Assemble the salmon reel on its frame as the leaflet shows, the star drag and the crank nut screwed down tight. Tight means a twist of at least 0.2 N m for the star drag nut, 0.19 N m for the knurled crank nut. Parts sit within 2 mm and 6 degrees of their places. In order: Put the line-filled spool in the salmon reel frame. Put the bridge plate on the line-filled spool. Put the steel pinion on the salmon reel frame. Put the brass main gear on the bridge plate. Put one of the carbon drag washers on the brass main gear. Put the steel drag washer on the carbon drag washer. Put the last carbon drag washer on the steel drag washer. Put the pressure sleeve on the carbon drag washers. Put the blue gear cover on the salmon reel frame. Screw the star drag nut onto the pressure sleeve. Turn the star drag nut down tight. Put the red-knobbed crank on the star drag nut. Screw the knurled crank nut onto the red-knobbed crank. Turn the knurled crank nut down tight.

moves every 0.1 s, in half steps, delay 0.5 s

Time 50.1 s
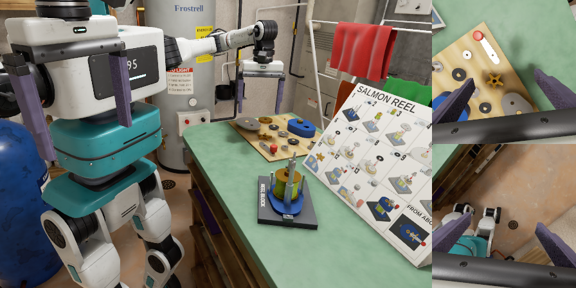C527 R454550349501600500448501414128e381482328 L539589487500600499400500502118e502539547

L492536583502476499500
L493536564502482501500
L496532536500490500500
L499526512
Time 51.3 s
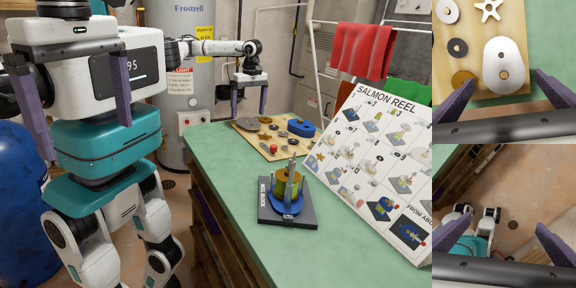C527 R454550349501600500448501414128e381482328 L535607525500600499407500464118e467545558

L498528499
L500520500501500498500
L500510500
hold
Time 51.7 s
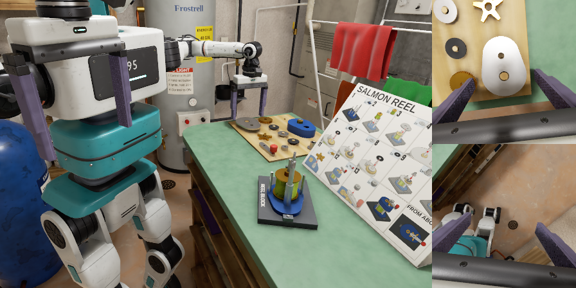C527 R454550349501600500448501414128e381482328 L535609525500600500407500464117e467545558

hold
L500500500500500500481
hold
hold
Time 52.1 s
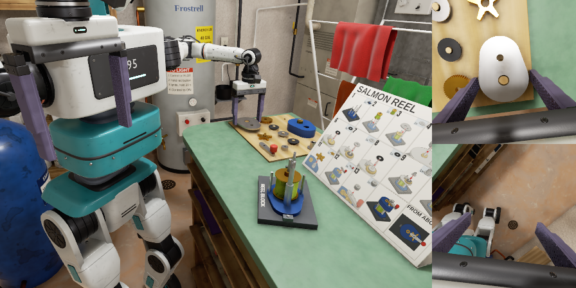C527 R454550349501600500448500414128e381481328 L534615525500600500407500464101e467546558

hold
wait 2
L500494500
L500482500
L502462494
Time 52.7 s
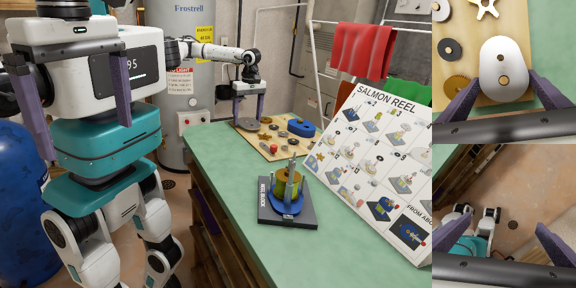C527 R454550349501600500448501414128e381481328 L534615525500600500407500464095e467546558

L502440484500502500500
L504430464500504500500e528500497
L507434438499508502500e549500495
L511444416499510502500e572492488
L512456404500510500500
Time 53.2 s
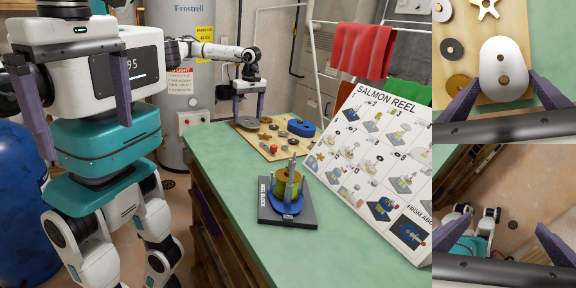C527 R454550349501600500448501414128e381481328 L534612525500600500407500464095e467546558

L513462400500512500500
L511464399500512500500
L511464399498512499500
L511464399498512499500
